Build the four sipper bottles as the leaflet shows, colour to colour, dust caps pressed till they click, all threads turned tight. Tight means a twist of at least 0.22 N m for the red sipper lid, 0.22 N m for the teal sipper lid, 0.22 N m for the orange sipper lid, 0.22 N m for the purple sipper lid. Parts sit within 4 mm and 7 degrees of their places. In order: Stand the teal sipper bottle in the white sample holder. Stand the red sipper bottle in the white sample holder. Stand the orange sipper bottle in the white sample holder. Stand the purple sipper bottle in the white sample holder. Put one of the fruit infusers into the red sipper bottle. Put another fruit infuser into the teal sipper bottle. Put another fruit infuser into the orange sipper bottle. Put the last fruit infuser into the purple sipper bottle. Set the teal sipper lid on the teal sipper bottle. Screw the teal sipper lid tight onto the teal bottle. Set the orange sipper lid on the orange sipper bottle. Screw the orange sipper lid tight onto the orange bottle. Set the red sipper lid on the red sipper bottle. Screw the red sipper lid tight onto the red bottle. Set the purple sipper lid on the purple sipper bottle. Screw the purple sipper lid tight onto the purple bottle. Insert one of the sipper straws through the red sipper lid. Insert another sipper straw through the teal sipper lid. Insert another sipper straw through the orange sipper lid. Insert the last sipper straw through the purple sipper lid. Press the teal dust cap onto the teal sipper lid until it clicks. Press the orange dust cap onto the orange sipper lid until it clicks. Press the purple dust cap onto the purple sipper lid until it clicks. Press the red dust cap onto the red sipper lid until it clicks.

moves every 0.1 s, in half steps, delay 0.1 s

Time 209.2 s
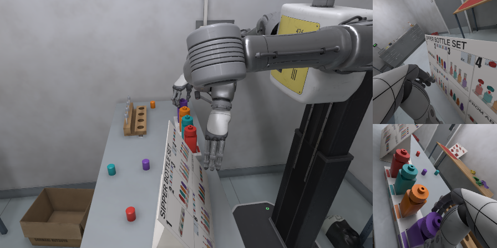C531 R497638539500600502443502418061t512513634i525590636m507589635r489543571e578560606 L522622408500600500521500598104t509510633i525388635m506387635r489387631e516531362

R500492500496400499500
R503492495496396499500
R503494495498394498500
R501494496500402498500t500503500i500498500m500497500
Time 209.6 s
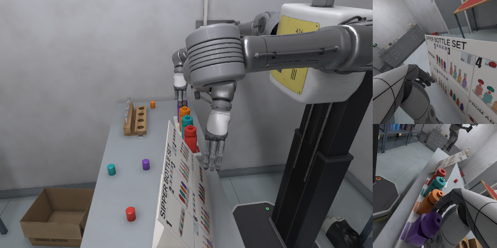C531 R498637540499600501516501401061t512513634i525590636m507589635r489543571e562563602 L522622408500600500521500598104t509510633i525388635m506387635r489387631e516531363

R499494496499424496500t501505500i500496500m500495500
R501496496501448496500i500496500
R502498498502474498500t501504500i500495500m500495500
Rt501504500i500495500m500495500
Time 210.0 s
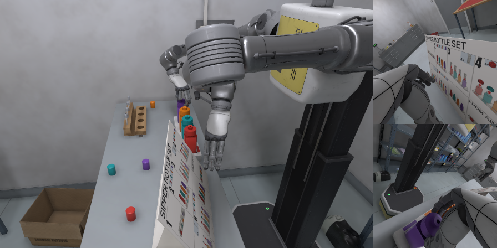C531 R497637539500600500561500421052t513517634i525586636m507585635r489543571e553567597 L522622408500600500521500598104t509510633i525388635m506387635r489387631e516531363

Ri500494500m500495500
Rt500499500i500494500m499500500
Rt500500499i500498500m500499500
R502498498500508500500t500507499i500497499m500497499r500500499
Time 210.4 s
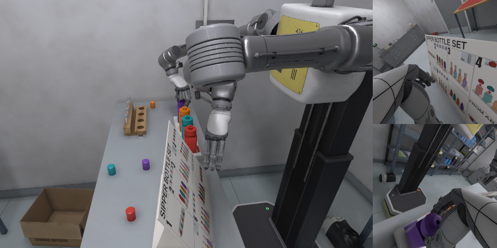C531 R497637540500600500562500422048t513517634i526580636m507582635r489543571e553567596 L522622408500600500521500598104t509510633i525388635m506387635r489387631e516531362

R504498497500528502500t501514498i500495499m500494499r500500497
R504496499500554502500t501518497i499492498m500493498
R504498499500580500500t501516497m500493498r500500497
R504498499500586500500t501516497i499491498m500492498r500500497
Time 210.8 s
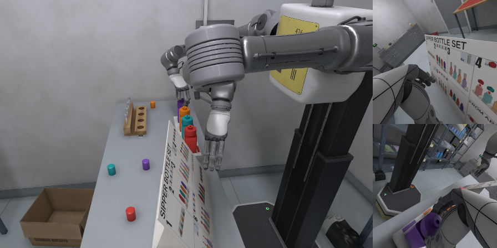C531 R497637540500600501537501407045t514520634i526580636m507581635r489543568e561564601 L522622408500600500521500598104t509510633i525388635m506387635r489387631e516531362

R504496499498566502500t501516497r500500497
R502496498498544502500t501516498r500500497
R502498498500536502500t501516498r500501497
R502498498500534502500t501516497r500501497
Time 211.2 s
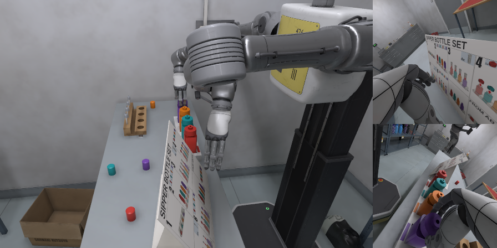C531 R497637539501600500492500400044t514520634i526580635m507580635r489543565e569560605 L522622408500600500521500598104t509510633i525388635m506387635r489387631e516531362

R504498499500534502500t501516497r500501497
R504498499500546502500t501516497r500501498
R504500497500570502500t501516497e555522506
R506500497500588500500t501516497r500502499e582578492
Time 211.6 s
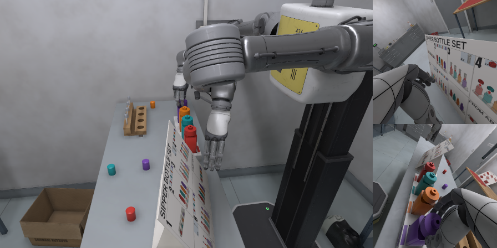C531 R497637540501600501460501408044t514520634i526580635m507580635r489545561e578559606 L522622408500600500521500598104t509510633i525388635m506387635r489387631e516531362

R506498497500598502500t501516497
R504498499501596504500t501516497
R502498500501572504500t501516497
R500498498502548502500t501516497
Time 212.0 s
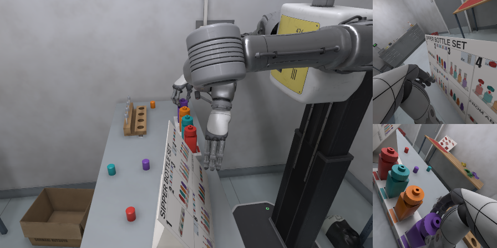C531 R498637539501600499411500454044t514520634i526580635m507580635r489546561e594584599 L522622408500600500521500598104t509510633i525388635m506387635r489387631e516531362

R500498498504538501500t501516497
R502498498502534502500t502516497
R504498497502534500500t502516497
R504500497502542500500t502516497
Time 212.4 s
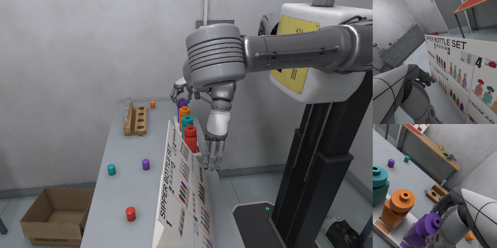C531 R497637540500600499402500482044t514520634i526580635m507580635r489546561e597595591 L522622408500600500521500598104t509510633i525388635m506387635r489387631e516531363

R502500498502568500500t502516497
R502498498502582500500t501511499i499494500m500495499
R503498495502560500500t500503500i500499500m500499500
R503498495502532500500t500499500i500501500m500501500
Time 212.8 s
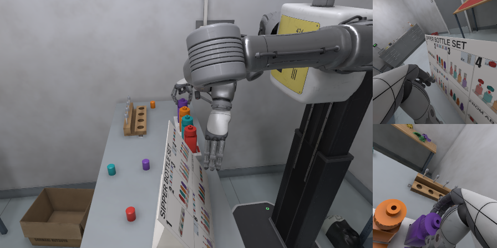C531 R497637540500600499405500530045t513519634i526580636m507580635r489546561e595611576 L522622408500600500521500598104t509510633i525388635m506387635r489387631e516531363

R502498498502520500500
R502498500502518500500t500499500i500501500m500501500
R504498499502516500500i500501500m500501500
R502498498502514500500t499496500i500504500m500504500
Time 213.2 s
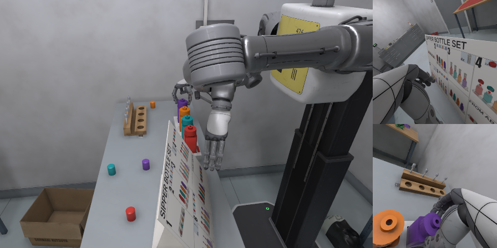C531 R497637540499600500411500545048t513518634i527582636m507582635r489546561e593615571 L522622408500600500521500598104t509510633i525388635m506387635r489387631e516531363

Rt499494500i500507500m500507500r500498504
R502498498500492498500t499495500i499506500r500497507
R504498499500472500500t500498500r500497507
R504498501500462500500r500499506
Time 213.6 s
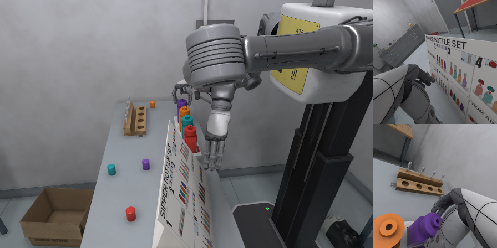C531 R497637539500600500410500544060t512512634i526588636m507588635r489544566e593614573 L522622408500600500521500598104t509510633i525388635m506387635r489387631e516531363

R504498499500462500500r500500504
R502498498500464500500
R502498498500464500500
R502498498498464500500r500500501
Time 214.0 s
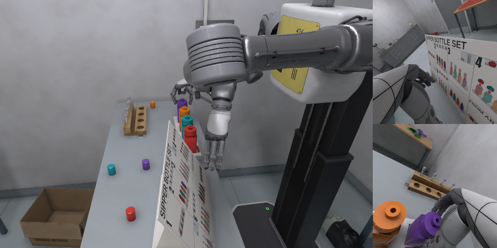C531 R497637540501600501401500517060t512513634i526589636m507589635r489543571e596606581 L522622408500600500521500598104t509510633i525388635m506387635r489387631e516531363

R504496497498466500500
R504496499498456502500
R502498500498430500500
R502498500500406500500
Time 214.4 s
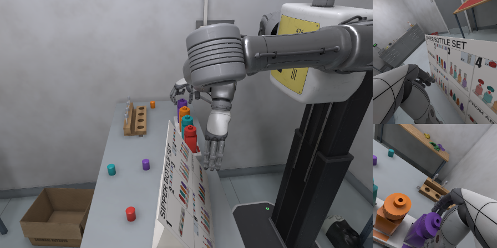C531 R498638539500600501401501484060t512513634i526589636m507589635r489543571e596593593 L522622408500600500521500598104t509510633i525388635m506387635r489387631e516531363

R502498500498398500500
R502496498496396499500
R500494502498400498500e396358534
R499494504498404500500
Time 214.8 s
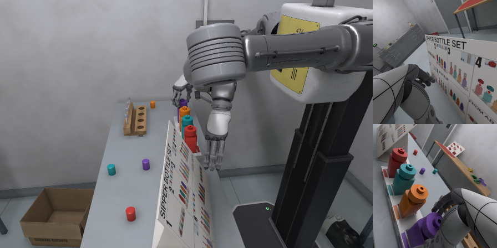C531 R498638539500600502440502420060t512513634i526589636m507589635r489543571e579560606 L522622408500600500521500598104t509510633i525388635m506387635r489387631e516531362

R502494500498400498500
R504492497498396498500
R503492495497394496500
R501494496497400496500t500502500i500498500m500498500
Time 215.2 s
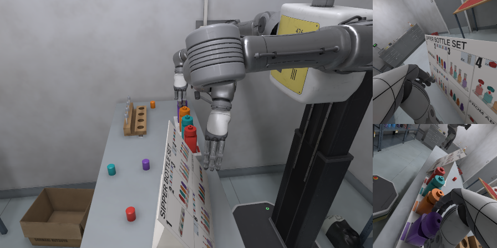C531 R498638540499600501512501401060t512513634i526589636m507589635r489543571e563561602 L522622408500600500521500598104t509510633i525388635m506387635r489387631e516531363

R499496496499420496500t501505500i500495500m500495500
R502498498502442498500
R504496497502470498500t501504500i500495500m500495500
R504496497t501504500i500495500m500495500
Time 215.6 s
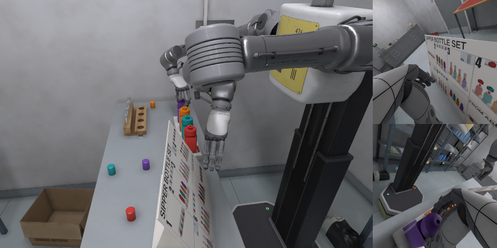C531 R497637540499600500561500421051t513517634i526585636m507585635r489543571e553566597 L522622408500600500521500598104t509510633i525388635m506387635r489387631e516531363

Rt501504500i500495500m500495500
Rt500499500i500495500m500495500
R502498498500504500500t500504499i500498499m500498499
R502500498500524500500t501516497i499493499m499494498r500500498
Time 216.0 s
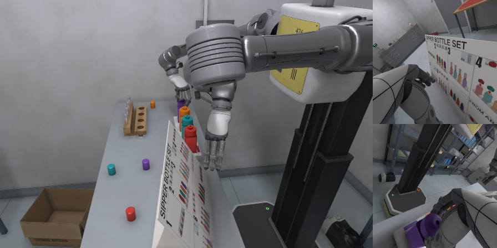C531 R497637539500600500562500421047t513517634i526580636m507580636r489543571e553566597 L522622408500600500521500598104t509510633i525388635m506387635r489387631e516531363

R502500500500550500500t503529494i499489498m499489497r500500497
R504498499500578502500t503532492i498485497m499486496r500500497
R504498499500600502500t502530492r500500497
R504500501500608502500t503531491i498482496m500484495r500500497
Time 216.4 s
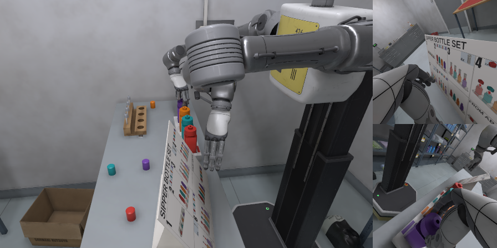C531 R497638540501600501521501402043t514521634i526580635m506580635r489543568e564561603 L522622408500600500521500598104t509510633i525388635m506387635r489387631e516531363

R502500502500606502500t502531492r500500497
R502500500500600502500t502531492r500500497e563486517
R504500497501586504500t502531491r500501497e568530506
R504498497501564504500t502531491i498483496r500501497
